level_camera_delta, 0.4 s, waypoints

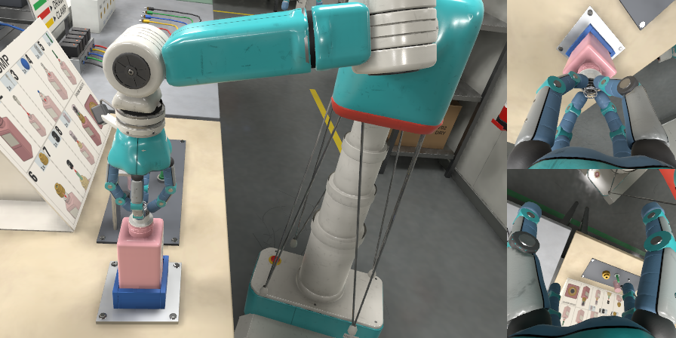R 123 232 1108, 0 100 0, -24 0 -97, 126, tips 0 -73 123, 72 0 123, 0 72 123, -72 0 123. L -106 403 480, 0 100 0, -9 0 100, 16, tips 0 13 123, 14 0 123, 0 -16 123, -14 0 123. Base. Camera 591, 8 56 83, 99 -14 0

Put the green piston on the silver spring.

R500500500 L500498502500500500508t500507500i505500500m500497500r495500499 B500500500
